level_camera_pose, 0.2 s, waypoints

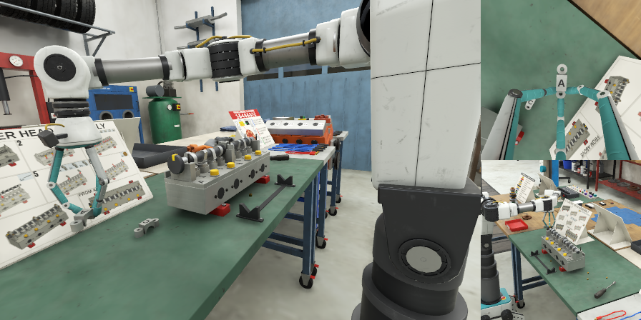R -336 214 476, -1 100 0, -90 -1 43, 16, tips 0 -15 198, 12 8 198, -12 7 198. Base. Camera 1083, -1 23 97, 100 4 0
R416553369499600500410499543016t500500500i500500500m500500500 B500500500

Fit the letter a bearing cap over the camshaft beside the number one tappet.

R424544374500600500433500575001t500510497i488490496m511495496
